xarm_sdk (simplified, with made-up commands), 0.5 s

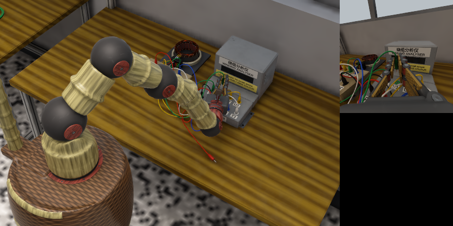R 799 -133 149, 95 32 -4, 32 -95 -1, 10. Base. Camera -552 -735 1511, 57 37 -73, 55 -84 1
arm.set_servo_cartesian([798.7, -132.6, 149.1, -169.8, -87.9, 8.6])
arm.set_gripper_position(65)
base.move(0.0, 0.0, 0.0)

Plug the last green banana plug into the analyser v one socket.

arm.set_servo_cartesian([806.7, -128.5, 99.8, -164.3, -88.8, 2.2])
arm.set_gripper_position(0)
base.move(-0.1, 0.1, 0.0)
